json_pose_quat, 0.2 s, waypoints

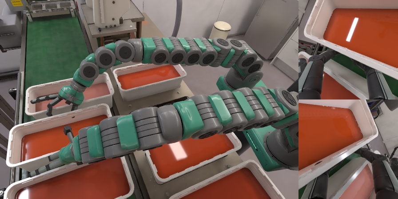R 1016 -9 945, 62 43 -66, 78 -23 59, 56, tips 0 -11 145, 12 19 146, -12 104 128. L 969 159 944, 58 -24 -78, -76 -51 -40, 55, tips 0 10 146, 12 -21 146, -12 -103 128. Camera 752 430 1558, -15 -62 -77, -99 16 7
{"right": {"position": [1.016, -0.009, 0.945], "rotation": [0.059, 0.667, 0.619, 0.410], "gripper": 0.056, "thumb": [0.000, -0.011, 0.145], "index": [0.012, 0.019, 0.146], "middle": [-0.012, 0.104, 0.128]}, "left": {"position": [0.969, 0.159, 0.944], "rotation": [0.049, -0.805, 0.493, -0.327], "gripper": 0.055, "thumb": [0.000, 0.010, 0.146], "index": [0.012, -0.021, 0.146], "middle": [-0.012, -0.103, 0.128]}}

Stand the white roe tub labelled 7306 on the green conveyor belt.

{"right": {"position": [1.013, 0.002, 0.953], "rotation": [0.064, 0.668, 0.618, 0.410], "gripper": 0.054, "thumb": [0.000, -0.012, 0.145], "index": [0.012, 0.016, 0.144]}, "left": {"position": [0.970, 0.150, 0.950], "rotation": [0.052, -0.808, 0.491, -0.323], "gripper": 0.057, "thumb": [0.000, 0.011, 0.147], "index": [0.012, -0.023, 0.145], "middle": [-0.012, -0.104, 0.128]}}
